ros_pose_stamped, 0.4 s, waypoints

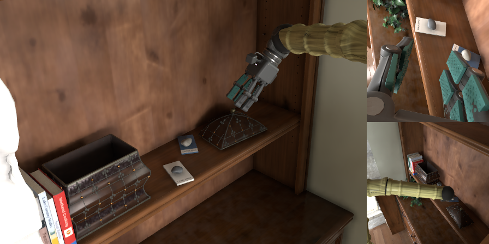R 599 -562 1532, 61 21 -76, 33 -94 0, 50. Camera 680 649 2121, 7 -87 -48, -100 -5 -6
pose: {position: {x: 0.5987, y: -0.5624, z: 1.5321}, orientation: {x: -0.925, y: -0.158, z: -0.341, w: 0.056}}
gripper: {position: 0.0497}

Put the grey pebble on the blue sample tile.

pose: {position: {x: 0.6011, y: -0.5622, z: 1.5312}, orientation: {x: -0.926, y: -0.159, z: -0.338, w: 0.058}}
